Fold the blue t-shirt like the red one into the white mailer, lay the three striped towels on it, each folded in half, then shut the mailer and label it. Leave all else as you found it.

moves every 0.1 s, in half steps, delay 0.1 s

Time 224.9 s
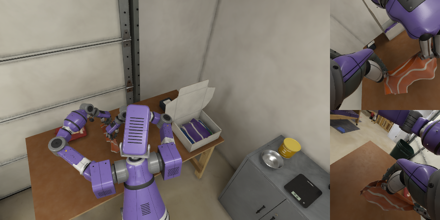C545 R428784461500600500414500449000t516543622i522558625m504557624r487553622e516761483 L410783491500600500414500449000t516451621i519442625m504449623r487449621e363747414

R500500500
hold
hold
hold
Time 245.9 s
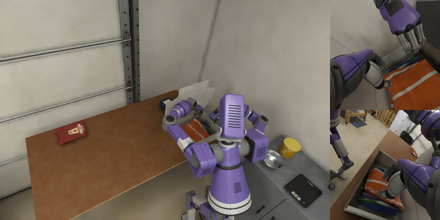C545 R622802524500600500409500459038t515520625i521574625m504574625r487574622e705769501 L589801540500600500420500440037t515479624i521428625m504427625r487427621e521751471

R529476513500516500500 L442470454500484500500r500498500
R529476513500516500500t500498500i500502500m500502500r500502500 L444470454498484500500t500503500i500498500m500497500r500497500
R527476513500516500500 L446472454498484500500m500498500r500498500e452478446
R527478513500514500500t500498500i500502500m500502500r500502500 L446470454500484500500t501503500i500498500m500498500r500498500e454474442
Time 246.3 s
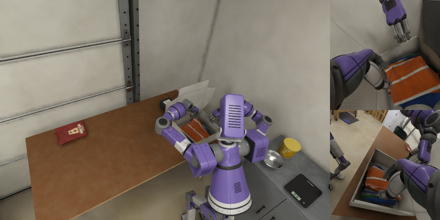C545 R628797527500600500404500470042t515518625i521576625m504576625r487576622e710766498 L577795531500600501427501431042t514481624i521425625m504425625r487424622e509747460

R529478513500514500500 L446472454498486500500
R529476513500516500500t500498500i500502500m500502500r500502500 L444470454498486500500t500502500i500498500m500498500r500498500
R529476515500516500500 L444470454498484500500
R527478513500516500500t500498500i500502500m500502500r500502500 L444472454500484502500t500502500i500498500m500498500r500498500
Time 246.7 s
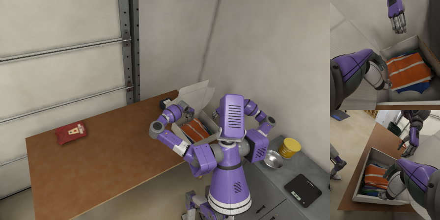C545 R634793530499600500402499481046t515517625i521578625m504578626r487578622e714764495 L566789521501600501435501424046t515484624i521423625m504423625r487422621e500744447

R529478513500516500500 L444472454498484502500
R527478513500516500500t501498500r500502500 L448472456498486500500t500502500i500498500m500498500r500498500e475490437
R524482511500512500500 L458476462498488500500
R516486509500510498500 L467482473500490500500
